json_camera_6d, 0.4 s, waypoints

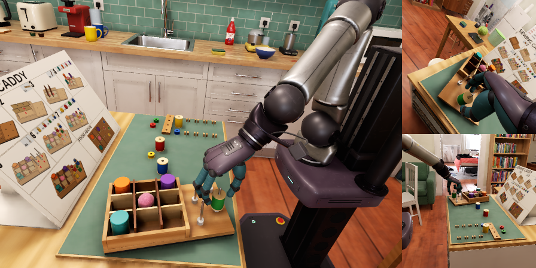R 40 134 525, -10 85 52, -94 9 -32, 40, tips 15 19 124, 24 75 125, 7 74 125, -10 42 60, -22 40 54. Base. Camera 1310, 10 -85 -52
{"arm": {"position": [0.040, 0.134, 0.525], "rotation": [0.313, 0.523, -0.793, -0.945, 0.086, -0.316], "gripper": 0.040, "thumb": [0.015, 0.019, 0.124], "index": [0.024, 0.075, 0.125], "middle": [0.007, 0.074, 0.125], "ring": [-0.010, 0.042, 0.060], "little": [-0.022, 0.040, 0.054]}, "base": [0.000, 0.000, 0.000]}

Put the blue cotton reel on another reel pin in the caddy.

{"arm": {"position": [0.039, 0.092, 0.505], "rotation": [0.304, 0.524, -0.796, -0.948, 0.081, -0.308], "gripper": 0.038, "thumb": [0.015, 0.020, 0.124], "index": [0.024, 0.074, 0.126], "middle": [0.007, 0.073, 0.125], "ring": [-0.010, 0.041, 0.065], "little": [-0.022, 0.040, 0.057]}, "base": [0.000, 0.000, 0.000]}
